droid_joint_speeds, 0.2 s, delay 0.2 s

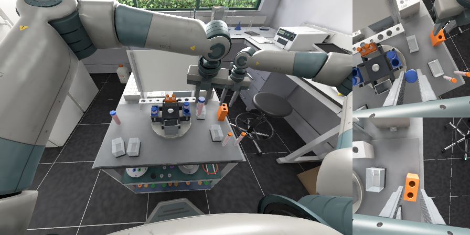R joints 102 55 -106 98 -84 82 -122, 612 -376 133, 0 1 -100, -28 -96 -1, 44. L joints 111 -3 -95 97 -85 79 -101, 523 -182 256, 25 -10 -96, -37 -93 0, 30. Torso joints 728. Base. Camera 134 -14 601, 66 -9 -75, -14 -99 0

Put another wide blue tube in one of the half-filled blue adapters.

[0.00, 0.00, 0.00, 0.00, 0.00, 0.00, 0.00, 0.65, -0.07, 0.06, -0.10, -0.18, -0.04, 0.02, 0.12, 1.00, 0.000, 0.000, 0.000, 0.00]
